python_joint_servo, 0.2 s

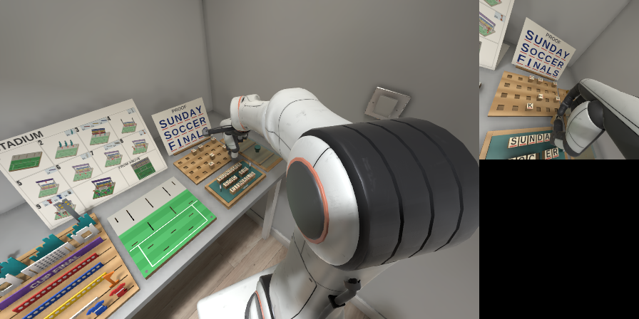R joints 11 -5 123 -3 28 -14, 580 -73 92, 0 -1 -100, 99 -13 0, 3, tips 25 50 155, 26 83 157, 9 64 89, -14 61 79, -31 59 72. Torso joints 370. Camera 17 125 637, 66 -27 -70, -38 -92 0
arm.servo_j([0.193, -0.079, 2.144, -0.045, 0.496, -0.253])
arm.gripper.move(0.003)
arm.move_thumb(0.025, 0.050, 0.155)
arm.move_index(0.026, 0.083, 0.157)
arm.move_middle(0.009, 0.064, 0.089)
arm.move_ring(-0.014, 0.061, 0.079)
arm.move_little(-0.031, 0.059, 0.072)
torso.move(0.370)

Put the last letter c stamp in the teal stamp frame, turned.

arm.servo_j([0.257, -0.115, 2.184, 0.218, 0.549, -0.685])
arm.gripper.move(0.000)
arm.move_thumb(0.025, 0.056, 0.152)
arm.move_index(0.027, 0.078, 0.154)
arm.move_little(-0.030, 0.059, 0.072)
